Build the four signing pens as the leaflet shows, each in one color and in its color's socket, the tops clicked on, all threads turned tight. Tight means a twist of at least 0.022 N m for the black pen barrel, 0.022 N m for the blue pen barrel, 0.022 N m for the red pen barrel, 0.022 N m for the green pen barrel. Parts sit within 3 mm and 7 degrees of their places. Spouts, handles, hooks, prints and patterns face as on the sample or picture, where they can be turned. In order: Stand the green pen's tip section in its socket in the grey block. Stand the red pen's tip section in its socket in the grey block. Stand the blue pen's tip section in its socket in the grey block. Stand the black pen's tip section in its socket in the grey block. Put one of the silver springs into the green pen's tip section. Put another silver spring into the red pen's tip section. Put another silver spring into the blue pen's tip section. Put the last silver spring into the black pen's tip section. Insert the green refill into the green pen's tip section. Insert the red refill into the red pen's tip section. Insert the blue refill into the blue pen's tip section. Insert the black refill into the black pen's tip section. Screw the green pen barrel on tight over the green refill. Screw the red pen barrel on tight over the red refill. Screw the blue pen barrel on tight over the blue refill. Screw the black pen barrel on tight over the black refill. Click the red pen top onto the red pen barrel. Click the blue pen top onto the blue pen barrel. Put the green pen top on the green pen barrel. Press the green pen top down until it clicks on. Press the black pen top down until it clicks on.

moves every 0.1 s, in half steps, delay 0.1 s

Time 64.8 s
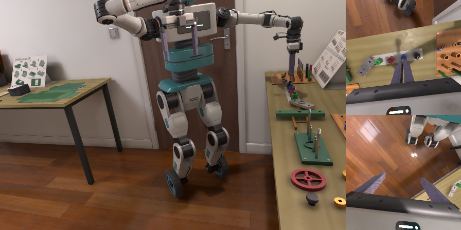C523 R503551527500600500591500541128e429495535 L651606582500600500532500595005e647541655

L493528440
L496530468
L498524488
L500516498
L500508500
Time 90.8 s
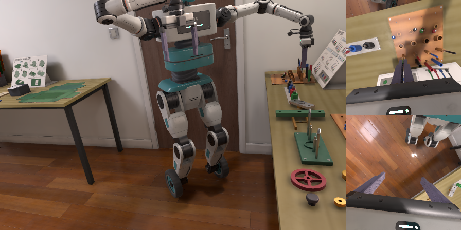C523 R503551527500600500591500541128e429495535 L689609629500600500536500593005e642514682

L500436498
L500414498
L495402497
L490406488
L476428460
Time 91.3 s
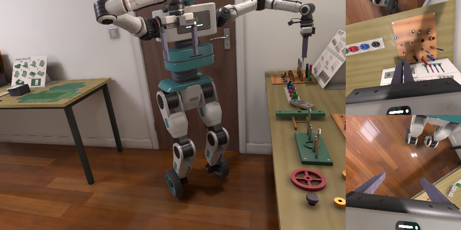C523 R503551527500600500591500541128e429495535 L689591629500600500536500593005e640509684

L459458432
L448482416
L445494413
L445502413
L445506411
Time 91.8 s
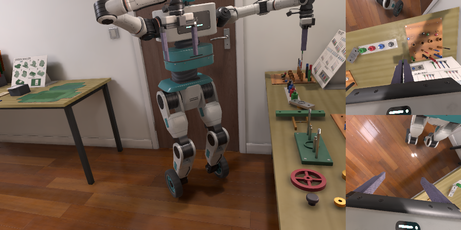C523 R503551527500600500591500541128e429495535 L676579609500600500536500593005e645524674

L445508411
L445508411e507558417
L445508413e505528420
L445508413e505506426
L445510413e503494426
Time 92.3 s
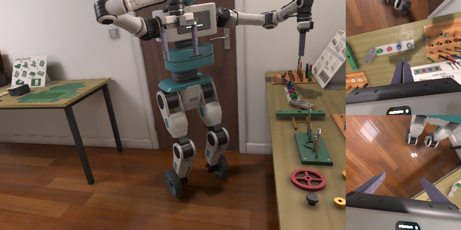C523 R503551527500600500591500541128e429495535 L661581584500600500536499593005e648537652

L445512413e496500425
L446516414e492502424
L448522418e489502429
L459530432e487508441
L470538449
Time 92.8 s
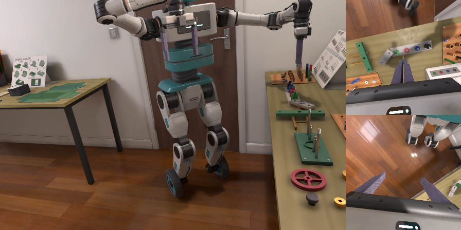C523 R503552527500600500591500541128e429495535 L647586561500600500536500593005e646538632

L483536473
L494526491
L500516500
L500508502
L500504500
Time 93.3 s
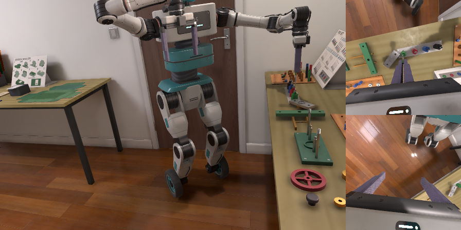C523 R503551527500600500591500541128e429495535 L644593556500600500536500593005e644540629

L500502500
L500502500
hold
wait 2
L500502502
L501506504500498500500
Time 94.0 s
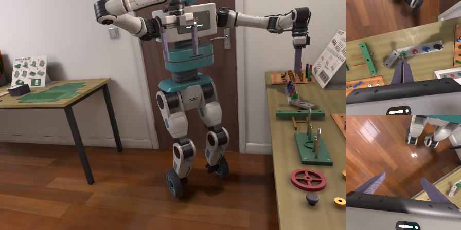C523 R503551527500600500591500541128e429495535 L644594556500600500536500593005e644541630

L502508502500496500500
L502510500500496500500
L500510500
L498510500
L500510500
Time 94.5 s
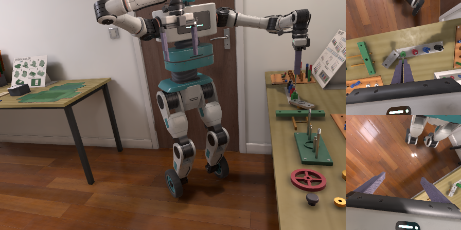C523 R503551527500600500591500541128e429495535 L644596556500600500534500594005e644542630

L500512500
L500512500
L500512500
L500510500
L500510500
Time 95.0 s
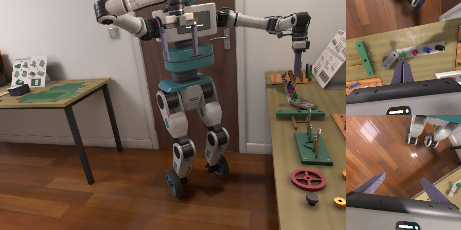C523 R503551527500600500591500541128e429495535 L644599556500600500534500594005e644543631

L500510500
L500510500
L500510500
L500512500
L500512500
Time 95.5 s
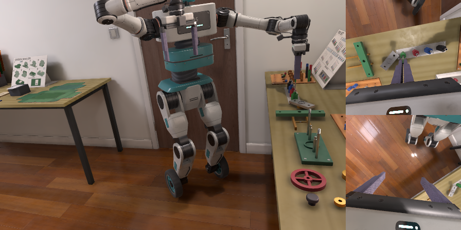C523 R503551527500600500591500541128e429495535 L644602556500600500534500594005e644544631

L500512500
L500510500
L500510500
L500510500
L500510500
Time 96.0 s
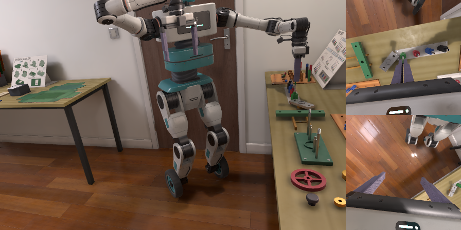C523 R503551527500600500591500541128e429495535 L644605556500600500534500594005e643545631

L500512500
L500512500
L500512500
L500510500
hold
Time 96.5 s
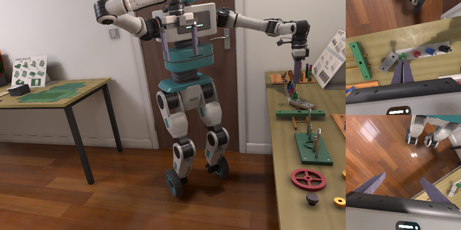C523 R503551527500600500591500541128e429495535 L644608556500600500534500594005e643546631

hold
hold
L500500500500500500513
hold
hold
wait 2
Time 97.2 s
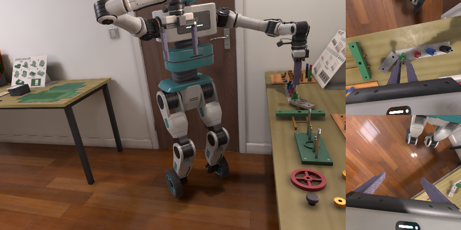C523 R503551527500600500591500541128e429495535 L644609556500600500534500594018e643546631

hold
L500484500
L500462500
L502434502
L506414509
L520416533
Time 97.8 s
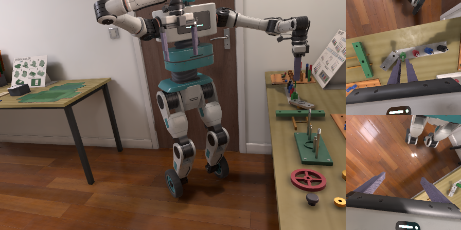C523 R503551527500600500591500541128e429495535 L645598556500600499534500594018e644542631

L536432561
L545458581e520466576
L551482588
L554498592
L554506594
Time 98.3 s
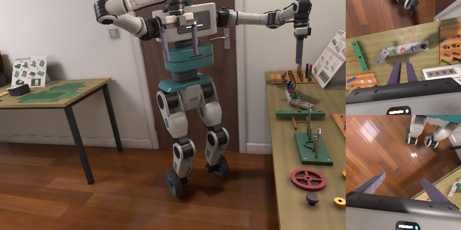C523 R503551527500600500591500541128e429495535 L655585576500600499534501594018e648534652

L554508594
L554510592
L554510592
L554510594
L554510594
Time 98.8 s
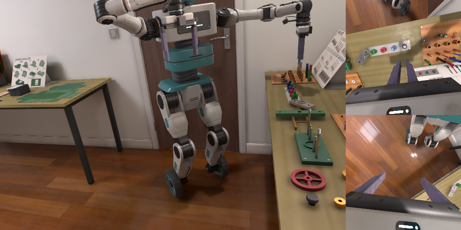C523 R503552527500600500591500541128e429495535 L670588601500600499534500594018e645523675

L554510592
L554510592
L554512592
L554516592
L553522588
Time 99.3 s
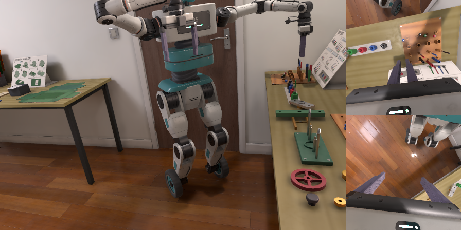C523 R503551527500600500591500541128e429495535 L685591627500600500534500594018e639512687

L544532575
L533540557
L518536531
L506526511
L500514500
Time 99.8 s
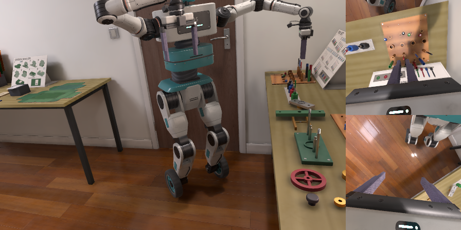C523 R503551527500600500591500541128e429495535 L693599642500600500534500594018e638510689

hold
L500502500
hold
hold
L500506500
L500516500
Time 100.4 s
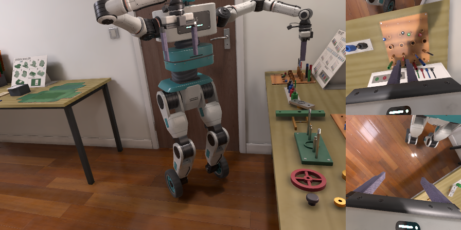C523 R503551527500600500591500541128e429495535 L694601642500600500534500594018e638511688

L498528500
L500534498
L500528498
L500518500
L500508502
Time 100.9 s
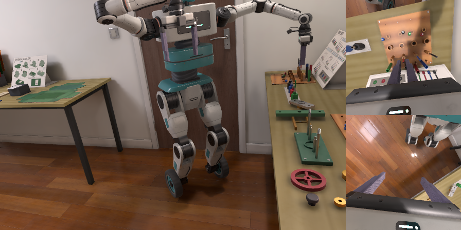C523 R503551527500600500591500541128e429495535 L693608642500600500534500594018e640513686

hold
hold
hold
L500500500500500500483
hold
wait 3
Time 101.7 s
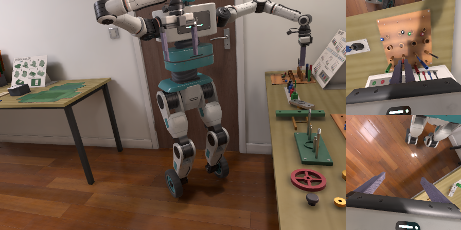C523 R503551527500600500591500541128e429495535 L693609642500600500534500594005e640513686

hold
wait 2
L500486498
L500466498
L500438498e491494516
L500414498e487488519
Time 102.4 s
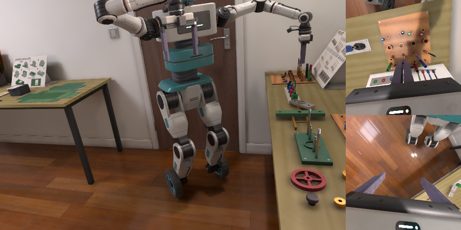C523 R503551527500600500591500541128e429495535 L693604642500600500534499594005e639512687

L498402500e487482517
L495404495e492488510
L480424467
L460450438
L451476420
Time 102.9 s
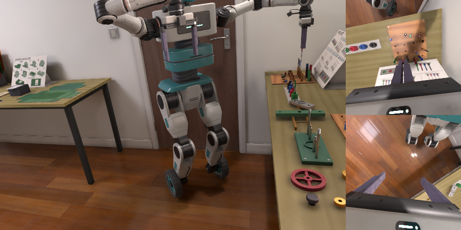C523 R503551527500600500591500541128e429495535 L690580637500600500534500594005e637509691

L445492413
L445502413
L445506413
L445510413
L445510413
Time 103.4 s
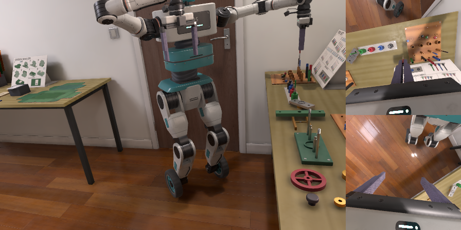C523 R503551527500600500591500541128e429495535 L674579611500600500534500594005e643519679

L445510413
L445510413
L446512414
L446514414e509538425
L446518414
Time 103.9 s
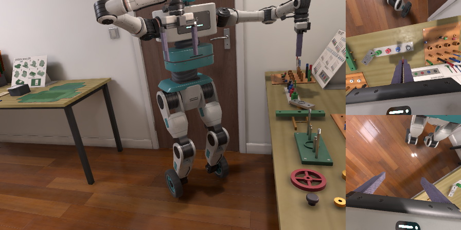C523 R503551527500600500591500541128e429495535 L659582587500600500534500594005e648532659

L448524418
L459534432
L471538453
L483534475
L494526491
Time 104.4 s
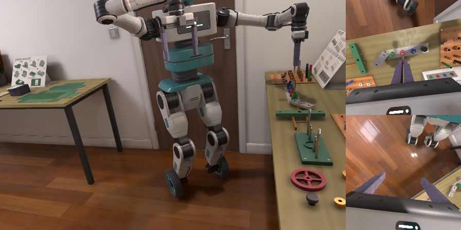C523 R503552527500600500591500541128e429495535 L650590572500600500534500594005e647539645

L500518500
L500510502
hold
L500502500
hold
hold
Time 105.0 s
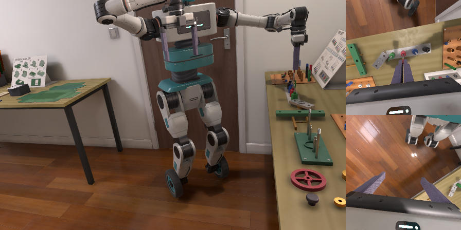C523 R503551527500600500591500541128e429495535 L649594571500600500534500594005e647540645

hold
L500502502500496500500
L500504502500488500500
L502506502500482500500
L502508502500482500500
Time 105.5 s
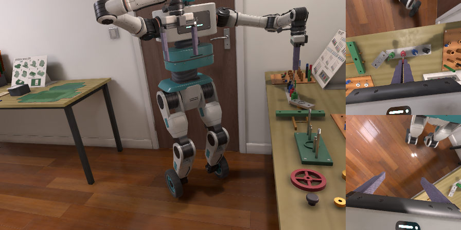C523 R503551527500600500591500541128e429495535 L650594572500600500526500597005e647541645

L500510500500486500500
L500510500
L500512500
L500512500
L500510500
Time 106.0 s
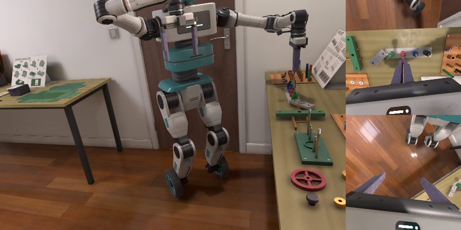C523 R503551527500600500591500541128e429495535 L650597572500600500520500598005e647542646

L500510500
L500512500
L500512500
L500510500
L500510500
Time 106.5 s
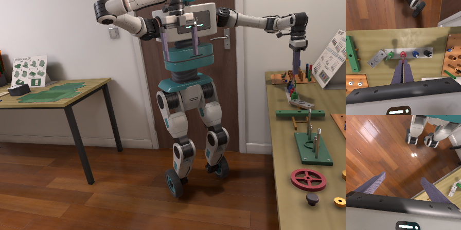C523 R503551527500600500591500541128e429495535 L650600572500600500520500598005e646543646

L500510500
L500512500
L500512500
L500510500
L500510500
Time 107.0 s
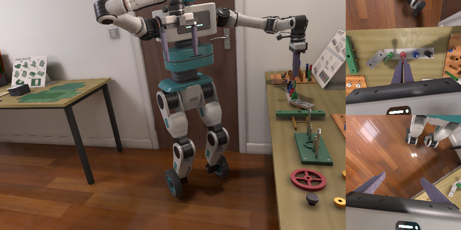C523 R503551527500600500591500541128e429495535 L650603572500600500520500598005e646543646

L500510500
L500510500
L500512500
L500512500
L500510500
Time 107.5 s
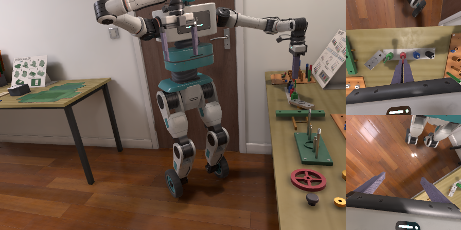C523 R503551527500600500591500541128e429495535 L650607572500600500520500598005e646544647

L500510500
L500510500
L500508500
hold
hold
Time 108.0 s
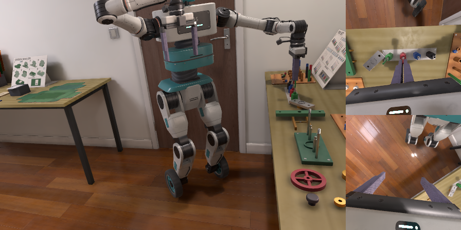C523 R503551527500600500591500541128e429495535 L650609572500600500520500598005e646545647

hold
L500500500500500500513
hold
hold
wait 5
L500484500
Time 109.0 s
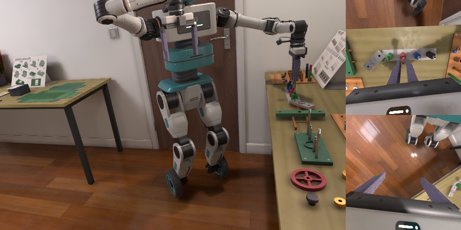C523 R503551527500600500591500541128e429495535 L650609572500600500520500598018e646545647

L500466500
L500438502
L506418509
L521420535
L536438563500502500500
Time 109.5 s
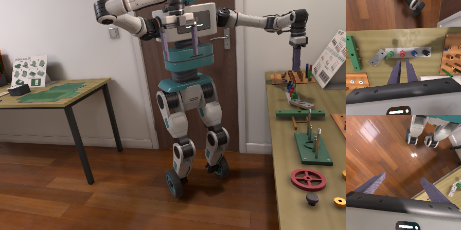C523 R503552527500600500591500541128e429495535 L652592575500600500520500598018e647540649

L545462579
L551482586502502502500
L553496590502502502500
L553504590500502500500
L553506590
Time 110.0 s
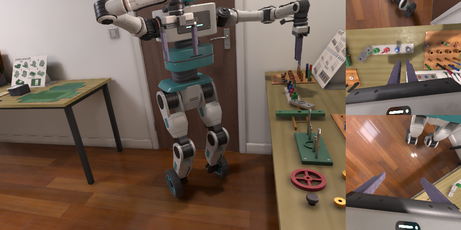C523 R503552527500600500591500541128e429495535 L665587599500600500522500598018e646526671

L551508590500502500500
L553508590
L554508592502502500500e475454549
L551508590e475462541
L551508590500502500500
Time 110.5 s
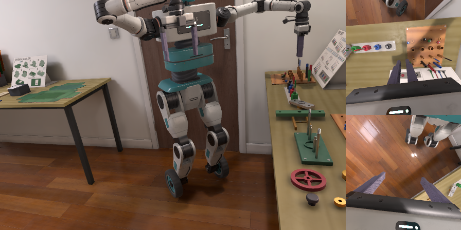C523 R503551527500600500591500541128e429495535 L679589623500600500524500597018e639511686

L554510592
L553510590500502500500
L551516588
L550522584502502500500
L541530570
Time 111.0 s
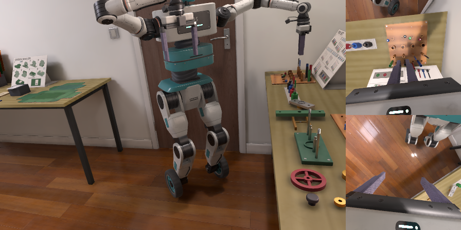C523 R503551527500600500591500541128e429495535 L692593646499600499525501597018e636506691

L529538549500502498500
L515536528
L506526511
hold
L500504498
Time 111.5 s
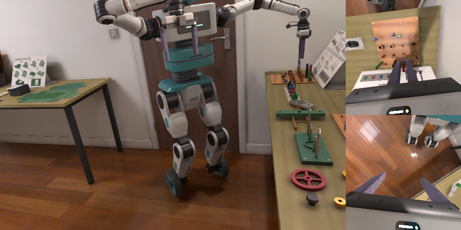C523 R503551527500600500591500541128e429495535 L698601656500600500526500596018e636507691

hold
L500500500
L500500500
L500506500
L500516500
L500528500
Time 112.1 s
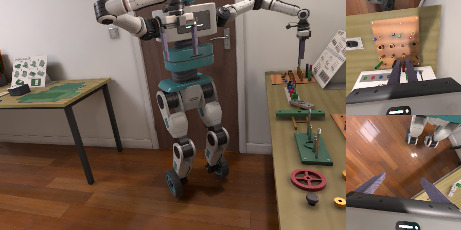C523 R503551527500600500591500541128e429495535 L698602655500600500526500596018e636508690

L500534500
L500530500
L500520500
L500508500
hold
